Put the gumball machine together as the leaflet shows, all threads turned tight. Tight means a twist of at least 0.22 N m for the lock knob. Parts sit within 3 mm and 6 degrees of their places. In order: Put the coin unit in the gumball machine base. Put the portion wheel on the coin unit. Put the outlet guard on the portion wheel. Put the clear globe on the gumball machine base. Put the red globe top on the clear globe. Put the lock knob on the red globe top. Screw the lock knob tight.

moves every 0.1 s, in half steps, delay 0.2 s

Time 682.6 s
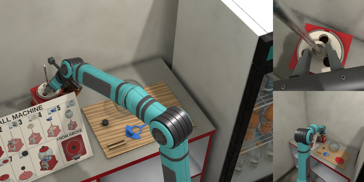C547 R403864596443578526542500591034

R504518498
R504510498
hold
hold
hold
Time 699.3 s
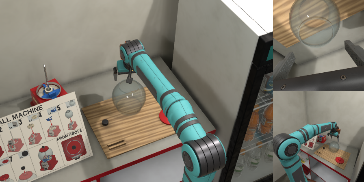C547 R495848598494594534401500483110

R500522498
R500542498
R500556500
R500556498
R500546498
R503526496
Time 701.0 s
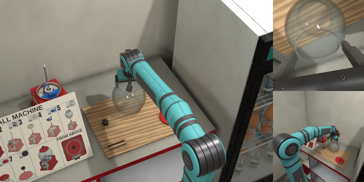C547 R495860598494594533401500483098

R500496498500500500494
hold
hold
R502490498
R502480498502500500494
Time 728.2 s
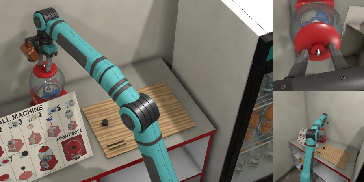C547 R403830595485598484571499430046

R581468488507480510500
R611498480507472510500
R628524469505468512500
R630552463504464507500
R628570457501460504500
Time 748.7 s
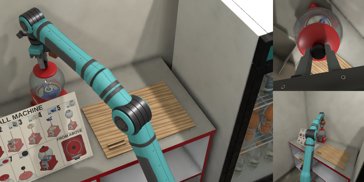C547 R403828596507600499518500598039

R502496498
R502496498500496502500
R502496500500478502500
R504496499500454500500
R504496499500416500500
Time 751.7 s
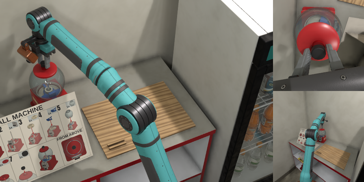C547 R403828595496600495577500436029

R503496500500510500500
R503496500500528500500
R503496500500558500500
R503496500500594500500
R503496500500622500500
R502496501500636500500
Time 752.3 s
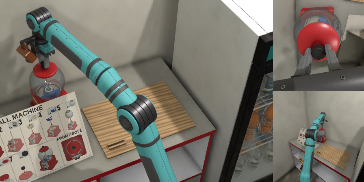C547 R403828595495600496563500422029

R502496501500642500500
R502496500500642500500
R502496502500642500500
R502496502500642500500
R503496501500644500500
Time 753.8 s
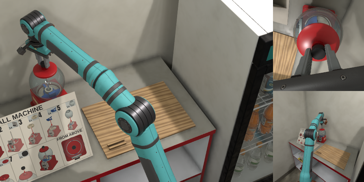C547 R403828596505600505427500569029

R504498500500626500500
R504498499500600500500
R504496500500564498500
hold
hold
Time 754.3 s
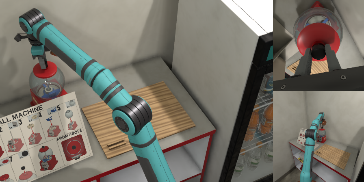C547 R403828596507600499508500600029

R504496499500504500500
hold
hold
hold
R506496499500498500510
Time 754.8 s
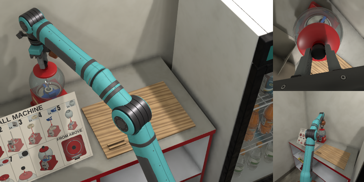C547 R403828596507600499518500598029

R506496499500498500509
hold
hold
R502498498500494500500
R502498500500476500500
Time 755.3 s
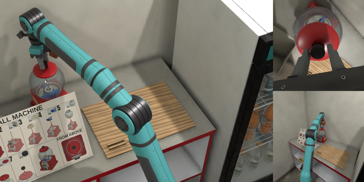C547 R404828596507600499517500598038

R502498500500450500500
R502496500500414500500
R504496500500384500500
R504496500500364500500
R502496500500358500500
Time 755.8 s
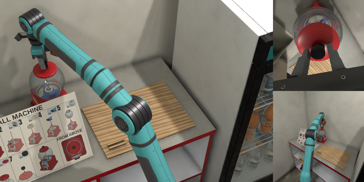C547 R403828596507600501486500599038

R503498499500358500500
R501498498502358501500
R501496499501358501500
R502494499501358502500
R502498499500358500500
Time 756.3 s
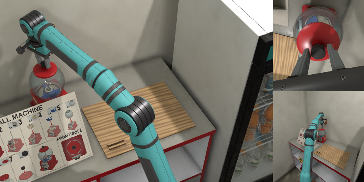C547 R403829596503600506409501541038

R502498500500358500500
R502496498500358502500
R502496499499358502500
R502496496499358502500
R501498498500358500500
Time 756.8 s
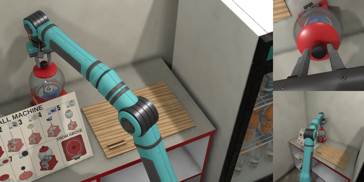C547 R403828596496600506417500444038

R503496498500356500500
R504496498500356500500
R503496497500356500500
R502498498500356500500
R502498498500370500500
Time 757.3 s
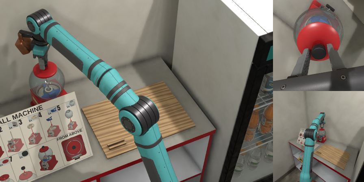C547 R403828596493600500505500400038

R503498497498394499500
R504498498497430501500
R503496497499462502500
R503496497500484500462
R503496497500496500500
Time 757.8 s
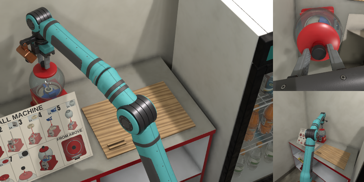C547 R403829596496600495574500433038

hold
hold
R502496499500512500500
R502496499500530500500
R502496499500562500500
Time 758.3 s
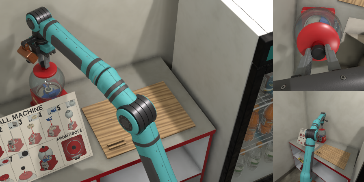C547 R403828596496600495576500435028

R503496500500596500500
R503496500500624500500
R502496501500638500500
R502496501500642500500
R502496500500642500500
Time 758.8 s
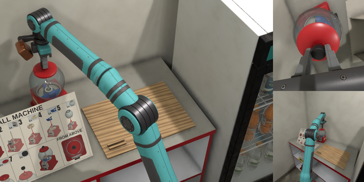C547 R403828596493600499520500402028

R502496502500642500500
R502496502500642500500
R503498501500644500500
R504498502500644500500
R504498501501644501500
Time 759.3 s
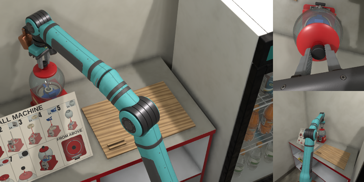C547 R403828596495600505427500432028

R503498502502642501500
R504498501502642501500
R504498501502642500500
R504498502500642500500
R504498501500642500500
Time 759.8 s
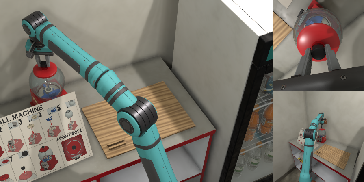C547 R403829596502600507404500527028

R504498500500644500500
R506498501500644500500
R506498499500644500500
R504498500500624500500
R506498500501598498500
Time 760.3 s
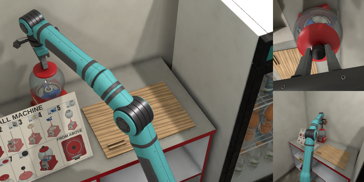C547 R403829596506600502473500596028

R506498501500560498500
hold
hold
R506498499500502500500
hold
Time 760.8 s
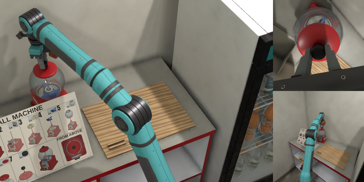C547 R403829596507600499517500599028

hold
R506498499500500500510
hold
hold
hold
R502496498500492500500
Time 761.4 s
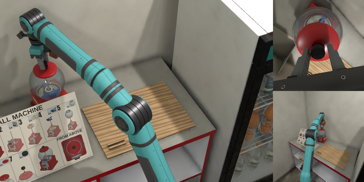C547 R404829596507600499518500598038

R502496500500474500500
R502496500500446500500
R502496500500410500500
R502496500500380500500
R504496500500364500500
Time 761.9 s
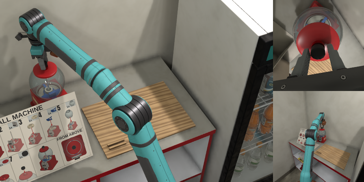C547 R403829596507600501484500599038

R502496499500358500500
R503498499502358501500
R501498498502358501500
R503496500501358502500
R503496501500358500500
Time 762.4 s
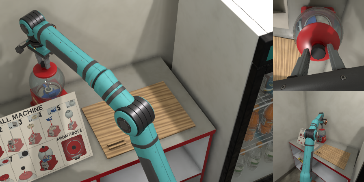C547 R403829596504600506412500548038

R502498499500358500500
R500498498500358500500
R500496498500358502500
R503496499499358502500
R504496498499358502500
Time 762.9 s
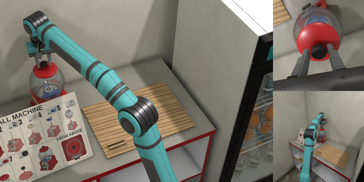C547 R403829596497600506413501450038

R503496497500358500500
R502496496500358500500
R504498498500356500500
R503498497498358500500
R504496498498358502500
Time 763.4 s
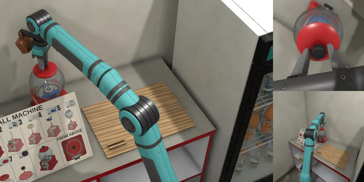C547 R403829596494600500497500400038

R502496498500374502500
R503498499500398500500
R504498498500430500500
hold
R503496497500484500462
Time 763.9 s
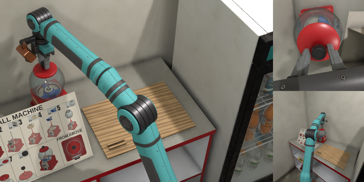C547 R403829596495600495572500431038

hold
R502496499
hold
R502496499500512500500
R502496499500530500500
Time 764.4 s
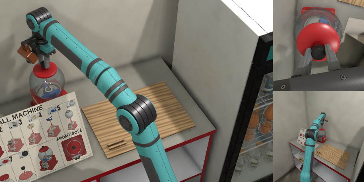C547 R403829596496600495577500436028

R502496499500560500500
R501496499500594500500
R503496500500620500500
R502496501500636500500
R502496501500640500500
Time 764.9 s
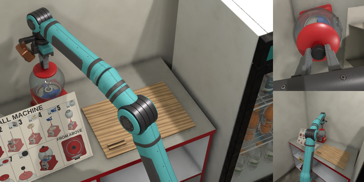C547 R403829596494600497540500409028

R502496500500642500500
R502496502500642500500
R502496502500644500500
R503496501500644500500
R504496502501644502500
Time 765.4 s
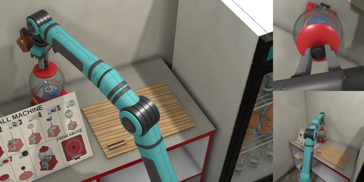C547 R403829596494600503444500417028

R503496503501642501500
R503496502502642501500
R504496501502642501500
R504496501502642500500
R504496502502642500500
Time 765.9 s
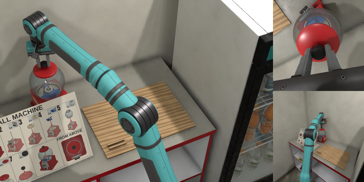C547 R403829596501600507401500514028

R504496501502644500500
R505496502502644499500
R506496501500644500500
R506498500500644500500
R506496501500626500500
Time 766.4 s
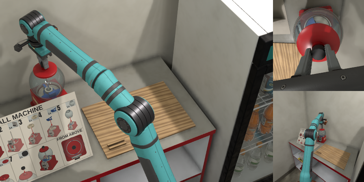C547 R403829596506600503452500588028

R506496500500600500500
R506496501500564498500
R506496500
hold
R506496499500504500500
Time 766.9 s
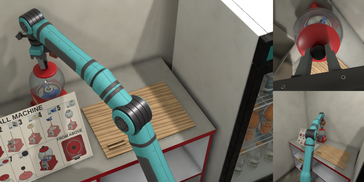C547 R403829596507600499516500599028

hold
hold
hold
R506496499500498500510
hold
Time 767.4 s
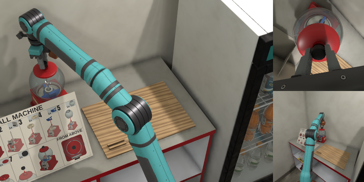C547 R403829596507600499518500598028

hold
hold
R502498500500494500500
R502498500500476500500
R504498499500450500500
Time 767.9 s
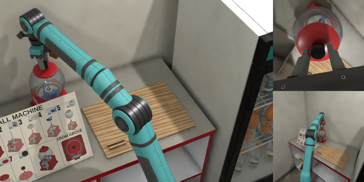C547 R404829596507600499517500599038

R504496499500414500500
R504496500500384500500
R502496500500366500500
R502498499500358500500
R501498498500358500500
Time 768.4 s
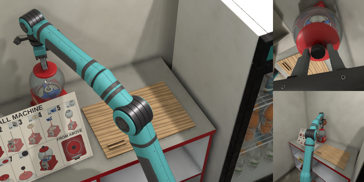C547 R404829596507600503458500591038

R503496500500358500500
R503496500501358501500
R503496501501358502500
R502498499501358502500
R500496498500358500500
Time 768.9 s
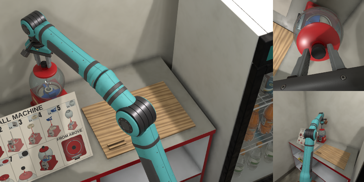C547 R403829596501600507401500511038

R500496498500356500500
R501496496500356500500
R502496496499358502500
R503496497499358502500
R503498498498358501500
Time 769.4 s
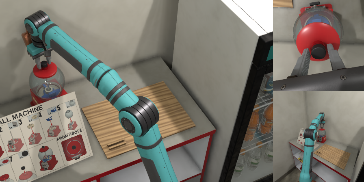C547 R403829596495600504439500421038

R504498498500358500500
R504498499501358502500
R504496498500360502500
R502496498500370500500
R503496497500394500500
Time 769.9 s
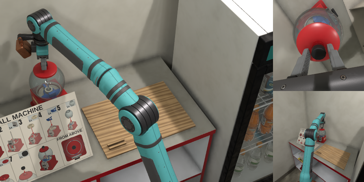C547 R403829596493600498535500406038

R501498498500426500500
hold
R504496499500484500492
hold
R503496497500498500492
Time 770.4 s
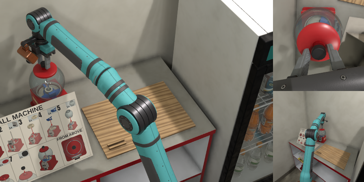C547 R403829596495600495576500435030

hold
hold
hold
R502496499500508500492
R502496499500524500500
R502496499500552500500
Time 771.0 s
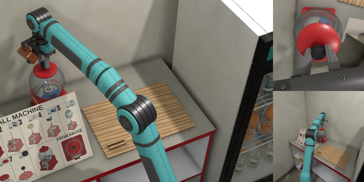C547 R403829596496600495576500436029

R501496499500584500500
R503496500500612500500
R503496500500628500500
R502498501500636500500
R502498501500638500500
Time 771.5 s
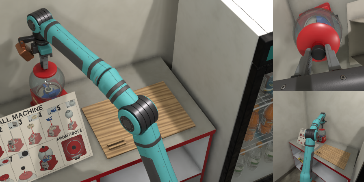C547 R403829596493600498528500404029

R502498500500638500500
R502498502500638500500
R503498501500638500500
R504498503501638502500
R503498503501638502500
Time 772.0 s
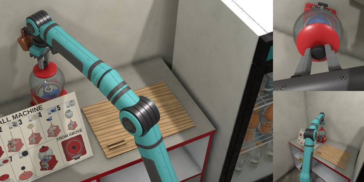C547 R403829596495600504435500424029

R503498502502638501500
R504498502502640501500
R504498501502640501500
R504498502502638500500
R504498501502636500500
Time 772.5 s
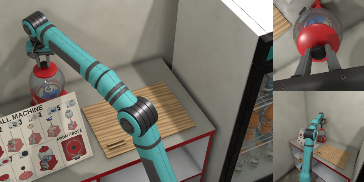C547 R403829596501600507401500512029

R505498503502622499500
R505498502500598500500
R506498501500568500500
R504498498500538500500
R503498500500518500500
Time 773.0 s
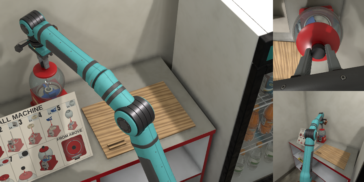C547 R404829596505600504439500579029

hold
hold
hold
R503498499500512500490
R503498499500524500500
R503498499500532500500
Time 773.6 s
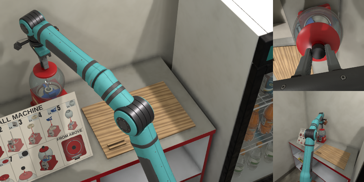C547 R404829596506600504445500583028

R503498499500534500500
R503498499500526500500
hold
hold
hold
